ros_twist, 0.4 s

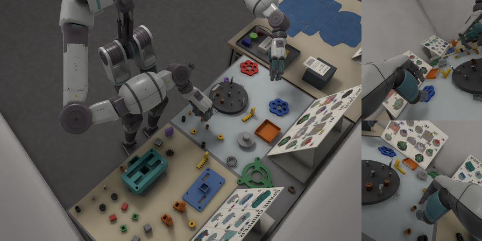R 496 6 905, 4 1 -100, 98 20 4, 12, tips 21 35 153, 23 81 155, 9 54 93. L 570 389 969, 35 -32 -88, -66 58 -48, 30, tips 21 -33 153, 30 -83 155, 6 -83 155. Base. Camera 1111 -699 2249, -41 38 -83, 65 76 3

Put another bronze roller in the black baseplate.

right_twist: {linear: {x: -0.005, y: 0.022, z: -0.012}, angular: {x: 0.00, y: 0.00, z: 0.00}}
right_gripper: {position: 0.013}
right_thumb: {thumb_x: 0.000, thumb_y: 0.000, thumb_z: 0.000}
right_index: {index_x: 0.000, index_y: 0.000, index_z: 0.000}
right_middle: {middle_x: 0.000, middle_y: 0.000, middle_z: 0.000}
left_twist: {linear: {x: 0.000, y: 0.000, z: 0.000}, angular: {x: 0.00, y: 0.00, z: 0.00}}
left_gripper: {position: 0.030}
left_thumb: {thumb_x: 0.000, thumb_y: 0.000, thumb_z: 0.000}
left_index: {index_x: 0.000, index_y: 0.000, index_z: 0.000}
left_middle: {middle_x: 0.000, middle_y: 0.000, middle_z: 0.000}
cmd_vel: {linear: {x: 0.000, y: 0.000}, angular: {z: 0.000}}
